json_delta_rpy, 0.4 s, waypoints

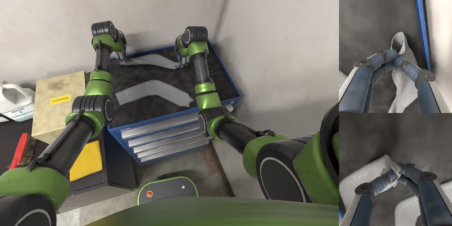R 718 -189 661, 6 2 -100, -94 -33 -6, 0, tips 0 -5 146, 12 6 147, -12 8 147. L 809 109 662, 6 -2 -100, 94 -33 7, 0, tips 0 4 146, 12 -7 147, -12 -7 147. Base. Camera 99 -12 1311, 45 -8 -89, -18 -98 0

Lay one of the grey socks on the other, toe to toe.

{"right": {"position": {"x": -3.3, "y": 2.6, "z": 10.2}, "rotation": {"roll": -0.1, "pitch": 0.1, "yaw": -0.4}, "thumb": {"thumb_x": 0.0, "thumb_y": 26.0, "thumb_z": -16.3}, "index": {"index_x": 0.0, "index_y": -20.5, "index_z": -11.1}, "middle": {"middle_x": 0.0, "middle_y": -21.2, "middle_z": -10.6}}, "left": {"position": {"x": -2.7, "y": 0.5, "z": 10.9}, "thumb": {"thumb_x": 0.0, "thumb_y": -26.6, "thumb_z": -17.0}, "index": {"index_x": 0.0, "index_y": 20.9, "index_z": -11.1}, "middle": {"middle_x": 0.0, "middle_y": 21.3, "middle_z": -11.3}}, "base": {"forward": -0.4, "left": 0.0, "turn_left": 0.0}}
